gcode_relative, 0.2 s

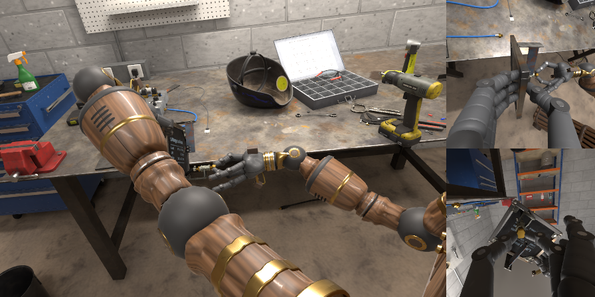R 699 -116 70, 77 63 -10, -64 77 2, 10, tips 0 -14 145, 23 79 145, 0 14 146, -23 78 145. L 769 -2 230, 14 -57 -81, -85 -49 20, 7, tips 0 15 145, 23 -7 146, 0 -10 146, -23 -9 146. Camera 196 308 596, 61 -55 -57, -72 -69 -10

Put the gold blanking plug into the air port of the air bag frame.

T1 G91 G1 X1.6 Y1.5 Z-1.3 A0.0 B0.0 C0.0 S0.0
T2 G91 G1 X0.2 Y0.5 Z-0.2 A0.0 B0.0 C0.0 S0.0
